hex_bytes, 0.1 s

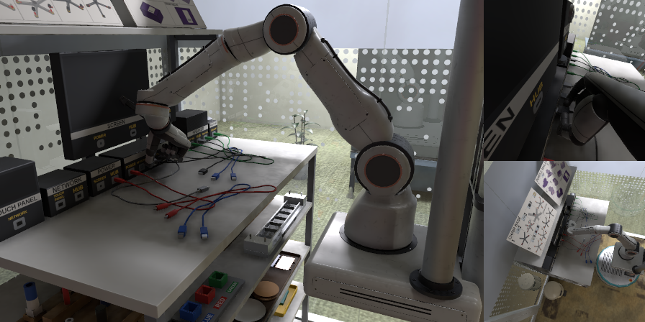R -280 395 1233, -37 91 21, 51 1 86, 4, tips 21 50 153, 25 86 156, 9 64 89, -14 61 80, -31 59 73. Base. Camera 415, 0 30 95, 100 1 0

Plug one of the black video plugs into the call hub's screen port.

7EF8037F7800800800FFF7F17B28307EC84F83C800800800800800800800800800800800800
